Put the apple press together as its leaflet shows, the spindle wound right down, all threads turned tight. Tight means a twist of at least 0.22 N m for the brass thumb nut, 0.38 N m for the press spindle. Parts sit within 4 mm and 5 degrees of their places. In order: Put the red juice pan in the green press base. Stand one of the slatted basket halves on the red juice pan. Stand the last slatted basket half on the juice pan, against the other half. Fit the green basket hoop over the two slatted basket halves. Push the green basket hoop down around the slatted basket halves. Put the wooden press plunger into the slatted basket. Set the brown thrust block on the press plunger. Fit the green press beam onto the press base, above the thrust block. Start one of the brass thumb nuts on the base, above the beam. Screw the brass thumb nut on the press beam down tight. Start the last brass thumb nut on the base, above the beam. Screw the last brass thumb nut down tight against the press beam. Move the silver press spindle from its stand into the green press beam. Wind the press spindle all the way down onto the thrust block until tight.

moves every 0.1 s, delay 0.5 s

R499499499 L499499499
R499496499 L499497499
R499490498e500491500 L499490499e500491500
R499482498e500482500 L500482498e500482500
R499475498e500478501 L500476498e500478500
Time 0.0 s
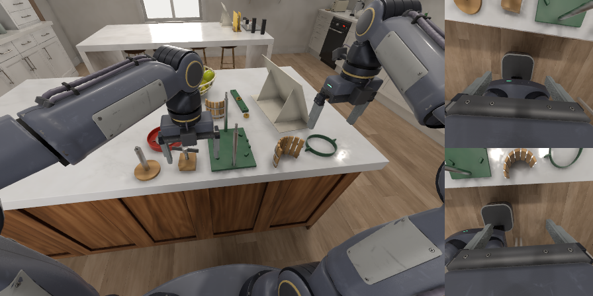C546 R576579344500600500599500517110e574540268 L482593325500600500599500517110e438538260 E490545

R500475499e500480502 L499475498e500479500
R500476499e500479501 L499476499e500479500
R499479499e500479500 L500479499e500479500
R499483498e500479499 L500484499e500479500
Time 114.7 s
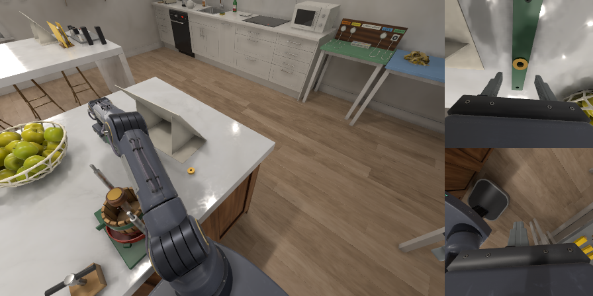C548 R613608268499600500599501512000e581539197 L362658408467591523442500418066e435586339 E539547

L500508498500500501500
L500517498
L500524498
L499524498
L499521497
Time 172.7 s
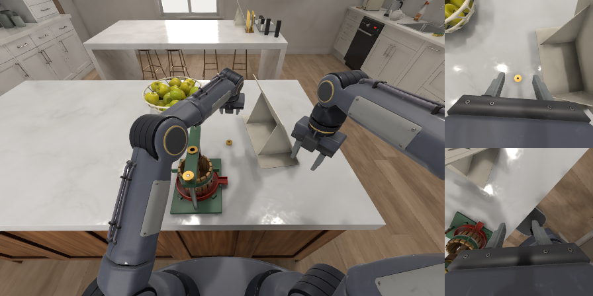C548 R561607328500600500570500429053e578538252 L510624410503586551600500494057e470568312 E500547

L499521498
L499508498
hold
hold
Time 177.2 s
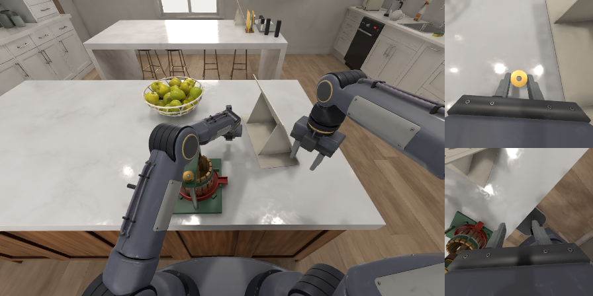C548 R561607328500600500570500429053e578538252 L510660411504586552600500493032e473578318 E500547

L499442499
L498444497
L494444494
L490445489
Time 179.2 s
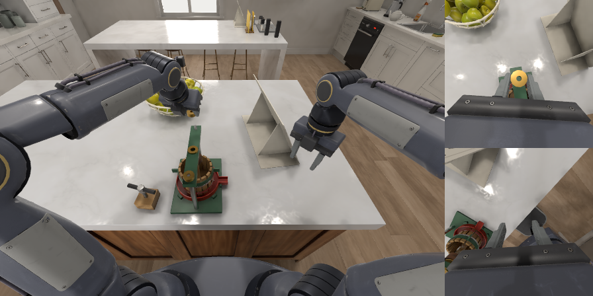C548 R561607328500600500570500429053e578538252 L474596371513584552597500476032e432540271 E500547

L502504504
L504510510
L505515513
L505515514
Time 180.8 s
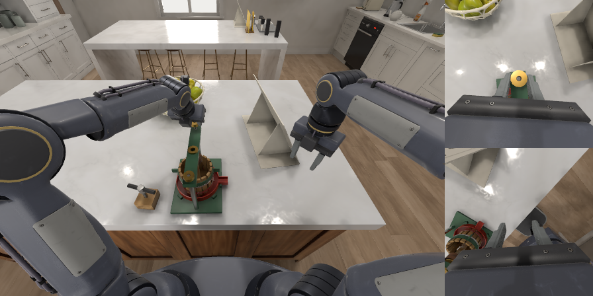C548 R561607328500600500570500429053e578538252 L475612378506585552599499489032e438541279 E500547

hold
L500500498
hold
hold
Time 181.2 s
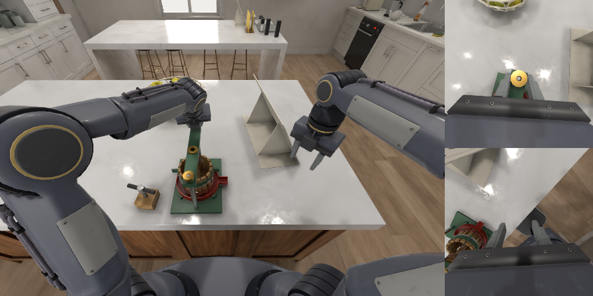C548 R561607328500600500570500429053e578538252 L475613378489585552598499522032e447541281 E500547

hold
L500499498500500500511
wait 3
L499499499499496499500
L498500500494477497500
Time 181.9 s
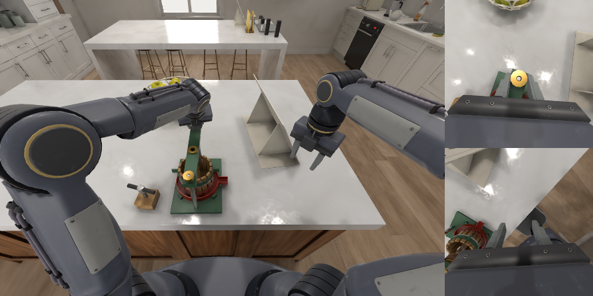C548 R561607328500600500570500429053e578538252 L475614378487585551597500526032e448541281 E500547

L498501499490456494500
L500501498489446491500
L500500498490445489500
L499500497492445488500
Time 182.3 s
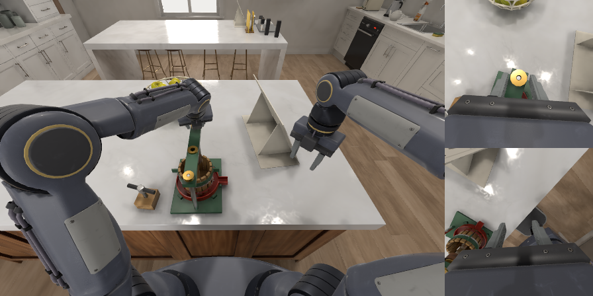C548 R561607328500600500570500429053e578538252 L475614378486585551596500526043e448541281 E500547

L499501497495445486500
L500500498499445485500
L500500499502445485500
L499500498505446486500
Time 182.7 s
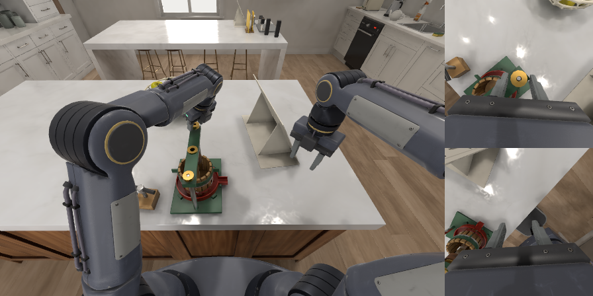C548 R561607328500600500570500428053e578538252 L475614378472593524561498579043e459547291 E500547

L499500499506448487460
L500499499504468493460
L500499499502489498460
hold
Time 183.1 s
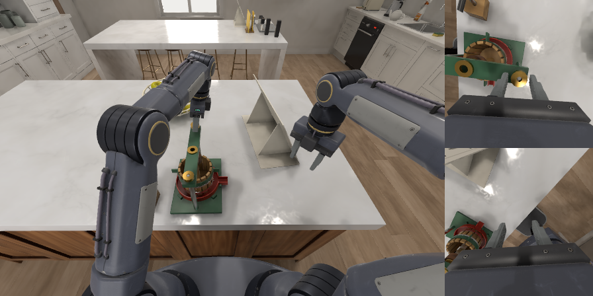C548 R561607328500600500570500429053e578538252 L475615377484599498482499598043e464556302 E500547

L500499498500500500467
hold
hold
hold
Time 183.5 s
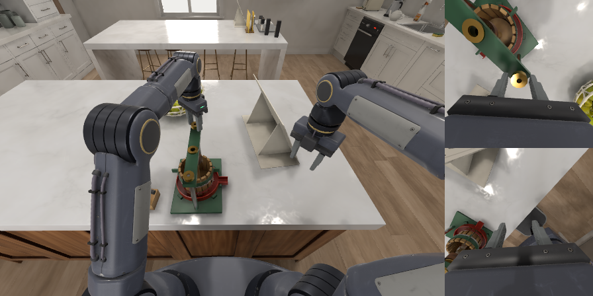C548 R561607328500600500570500429053e578538252 L475615378500600500430500571038e461554301 E500547

L500499498500525500500
L500499498500550500500
L500499498500559500500
L500499498500560500500
L500499498500561500500
L500499498500560500500
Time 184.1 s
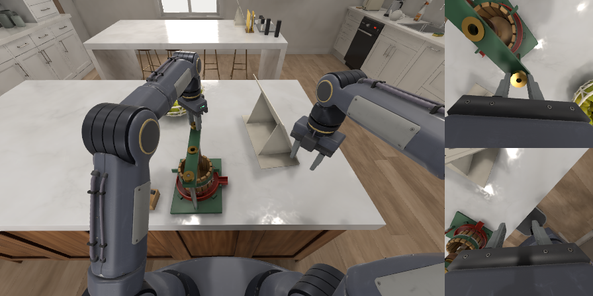C548 R561607328500600500570500429053e578538252 L475615378500600501429499570032e460553300 E500547

L500499498500561501500
L500499498500559501500
L500499498500559500500
L500499499500560500500
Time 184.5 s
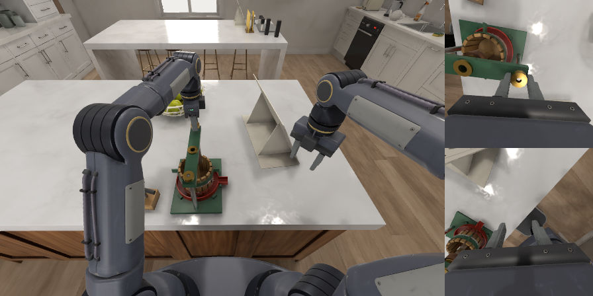C548 R561607328500600500570500429053e578538252 L475615377500600501502499600032e456554301 E500547

L500499499500560500500e488506506
L500499499500560500500
L500499499500559501500
L500499499500560501500
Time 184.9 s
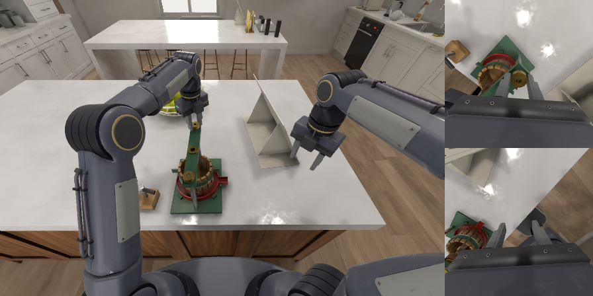C548 R561607328500600500570500429053e578538252 L475615377500600501580500561032e452554302 E500547

L500499499500561501500
L500499498501561500500
L500499498501559500500
L500499498500560501500
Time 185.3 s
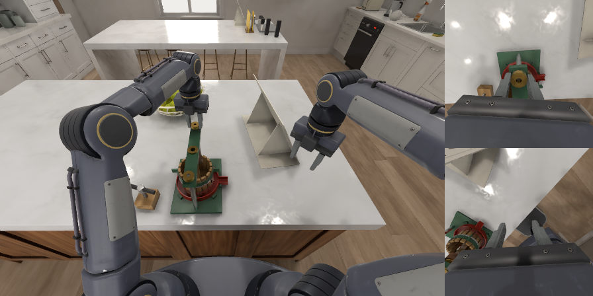C548 R561607328500600500570500429053e578538252 L475615377500600500597500476032e447556304 E500547

L500499498500561501500
L500498498501559500500
L500498498500560500500
L500498498500559500500
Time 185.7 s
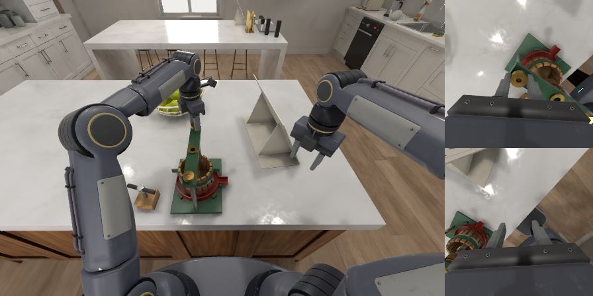C548 R561607328500600500570500429053e578538252 L475615377500600500541500409032e443558305 E500547

L500498498500560500500
L500498498500556500511
L500498498500534500500
L500498498500512500500
